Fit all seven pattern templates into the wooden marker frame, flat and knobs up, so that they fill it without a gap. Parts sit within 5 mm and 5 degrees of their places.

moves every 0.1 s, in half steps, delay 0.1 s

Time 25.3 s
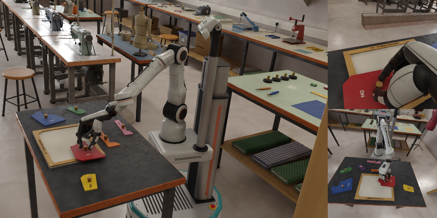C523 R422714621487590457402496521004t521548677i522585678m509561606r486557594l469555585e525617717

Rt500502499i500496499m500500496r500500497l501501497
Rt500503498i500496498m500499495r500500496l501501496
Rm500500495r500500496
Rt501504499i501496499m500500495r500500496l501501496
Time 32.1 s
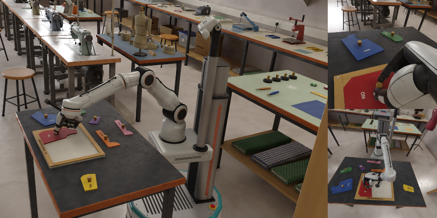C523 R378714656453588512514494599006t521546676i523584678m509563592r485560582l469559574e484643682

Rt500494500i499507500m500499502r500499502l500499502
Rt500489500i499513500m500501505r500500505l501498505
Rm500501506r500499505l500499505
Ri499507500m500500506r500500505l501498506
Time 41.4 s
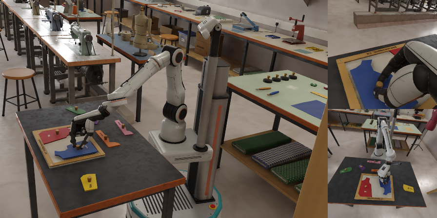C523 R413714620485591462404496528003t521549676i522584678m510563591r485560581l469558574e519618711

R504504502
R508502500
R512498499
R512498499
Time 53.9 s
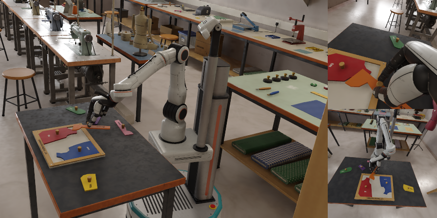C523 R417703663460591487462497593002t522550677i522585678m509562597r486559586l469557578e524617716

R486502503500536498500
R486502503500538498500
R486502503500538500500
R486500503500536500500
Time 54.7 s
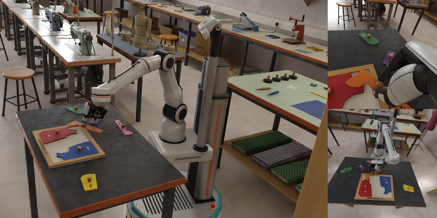C523 R411704665459591510518497598002t522550677i522585678m509562597r486559586l469557578e505625697

R486500505500536498500
R484500505500536500500
R484500505500536500500t500504499
R486500505500536500500
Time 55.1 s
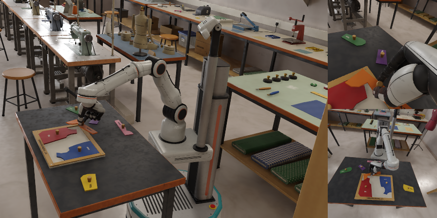C523 R408704666465591521544497590002t522550677i522584678m509562597r486559586l469557578e494632690

R488502505500532500500
R488504505500526500500
R492512506500518500500
R496518504500512500500
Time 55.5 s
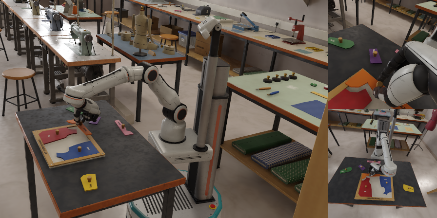C523 R406705666470591528562496579002t522550677i522585678m509562597r486559586l469557578e486639686

R498526502500506500500
R500526502
R502516502
R502504502
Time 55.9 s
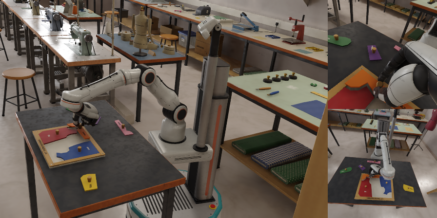C523 R405710667471591529564496577002t522550677i522585678m509562597r486559586l469557578e485640685

hold
hold
hold
hold
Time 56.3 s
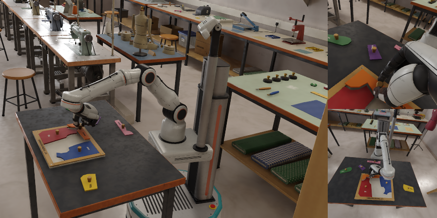C523 R405711667471591529564496577002t522550677i522585678m509562597r486559586l469557578e485640685

R502496504
hold
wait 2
R500506502
R498512502500500498500
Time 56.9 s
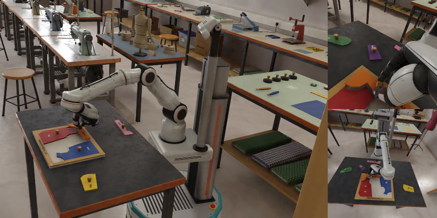C523 R405710667471591529564496577002t522550677i522585678m509562597r486559586l469557578e485640685

R498512502
R500508502
R502506502
R502506502500500500500
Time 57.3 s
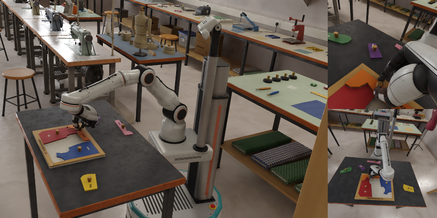C523 R405713667472591529564495577002t522550677i522585678m509562597r486559586l469557578e484641685

R502504504
hold
R502498504
R502500504
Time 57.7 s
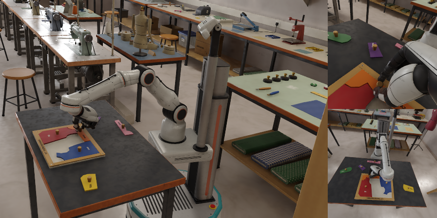C523 R405714667472591529564495577002t522550677i522585678m509562597r486559586l469557578e484641685

hold
hold
R500498502
hold
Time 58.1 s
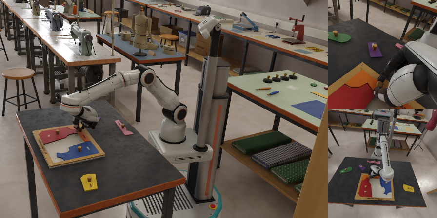C523 R405715667472591529564495577002t522550677i522584678m509562597r486559586l469557578e484641685

Rt500502499
Rt500501500i500499500
R502496502t500499500i500501500
Rt500499500i500502500
Rt500498500
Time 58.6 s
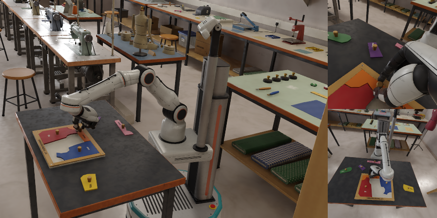C523 R405714667472591529564495577004t521548677i522585678m509562597r486559586l469557578e484641685

Rt500498500i499503500
Rt500494500i499506500m500500501r500500501l500500501
Rt500489500i499511500m500500503r500500503l500500502
Rt500488500i499511500r500498504l500500502
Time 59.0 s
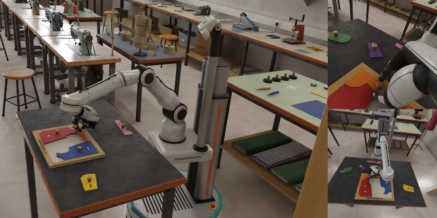C523 R405714667472591529564495577014t521542677i522592678m509562598r486558587l469556579e484641685

Rm499500503r500498504l500500502
Ri500503500m499500503r500500503l501500502
Rm500500503r500500503l501500502
R500496502m500500503r500500503l501500502
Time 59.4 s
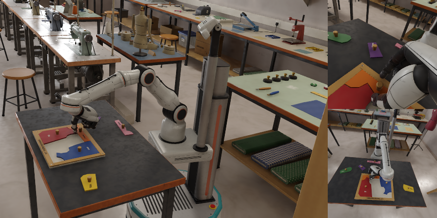C523 R405714667472591529564495577025t521534677i522599678m509562602r486557592l470556582e484641685

R500494502m500500503l500500502
R502488502
R502474502l500499502
R504462504
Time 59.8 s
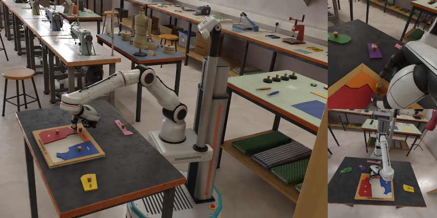C523 R405712667472591529564495577026t521533677i522600678m509562605r486557594l469556584e484641685

R514468509500494500500
R527480515500488500500
R551482525500480500500
R568482534500472502500
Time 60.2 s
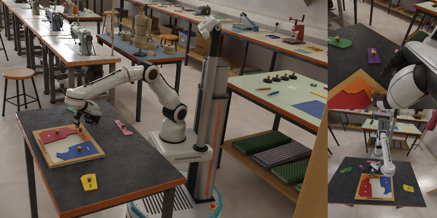C523 R411707670469591526556496582026t521533677i522600678m509562605r486557594l469555585e492633690

R580488538500468502500
R584496538502466500500
R584498538502466498500
R582496540500466498500
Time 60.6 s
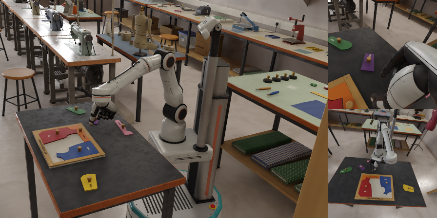C523 R428705677461591517533496594026t521533677i522600678m509562605r486557594l469555585e513620705

R582496540500466498500
R584498540502466498500
R582498540502468500500
R580500540500468498500
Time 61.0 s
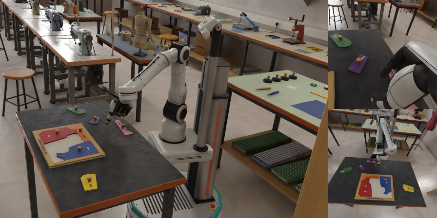C523 R446705685457590506506496600026t521533677i522600678m509562605r486557594l469555585e533616726

R570504536500470498500
R557510529500476498500
R541514520502484498500
R527516515502490498500
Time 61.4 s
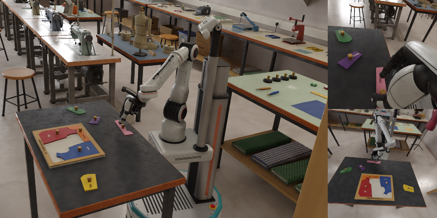C523 R459708691457590498486496599026t521533677i522600678m509562605r486557594l469555585e543619745

R514510509
R504504502
R500500500500500498500
hold
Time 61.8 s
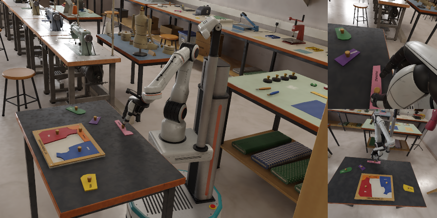C523 R461709692457590497484496599026t521533677i522600678m509562605r486557594l469555585e543620747

hold
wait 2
R498500500
R498500498
hold
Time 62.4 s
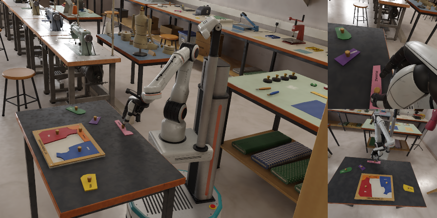C523 R461709692458591497484496599026t521533677i522600678m509562605r486557594l469555585e543620747

hold
hold
R500512500t500502500i500498500
R498524498t500505499i500495499m500500498r500501497l501501498
R498530498t500505500i500494500m500500501r499500500l501500500
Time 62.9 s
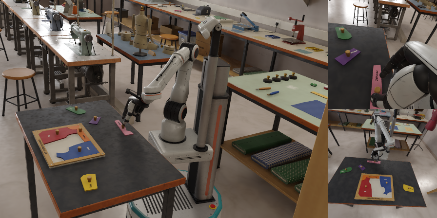C523 R461711691458591497484496599024t521534677i522599678m509562605r486557594l469555585e543619745

R500526500t500509500i500490500m500500501r500500501
R502520502t500510500i500489500
R500512502t500511500i501488500
Rt500509500i500494500
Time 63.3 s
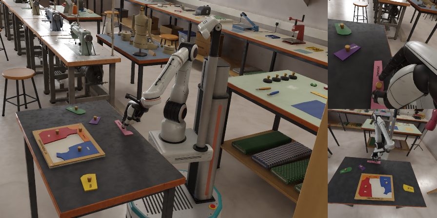C523 R460716691458590497484496599008t521545676i522587678m509562605r486557594l470555585e541619743

R500500500t500503500i500496500
Rt500500499i500496499m500500499r500500499l500500499
Rt500501499i501495498m500500496r500500496l500501497
Rt500504499i501493498m500499495l501500496
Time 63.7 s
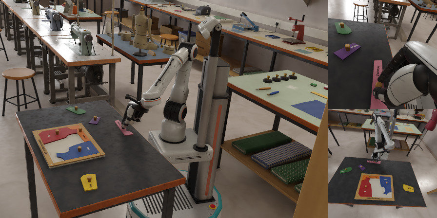C523 R460716691458591497484496599004t521548677i522583679m509562605r486557593l470555584e541619743

Rt501506499i501495499m500500495r500500496l501501496
Rt501505499m500500496r499501496l500501497
hold
hold
